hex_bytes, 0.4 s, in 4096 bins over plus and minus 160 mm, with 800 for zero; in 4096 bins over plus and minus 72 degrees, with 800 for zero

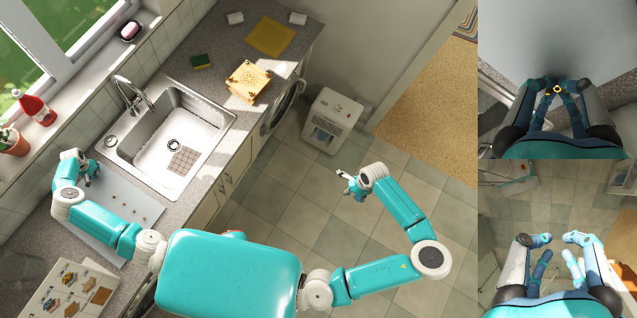R 408 1208 321, 0 100 0, 96 0 30, 26, tips 0 -20 123, 20 0 123, 0 20 123, -20 0 123. L -707 1413 469, 0 100 0, -44 0 -90, 8, tips 0 11 122, 11 0 122, 0 -11 122, -11 0 123. Base. Camera 1438, -2 93 35, 100 3 0

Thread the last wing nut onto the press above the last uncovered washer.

800800800800800800C9F80080080080080080080080080080080080093570D45A8037FE8BDFFF800800800800800800800800800800800800800800800
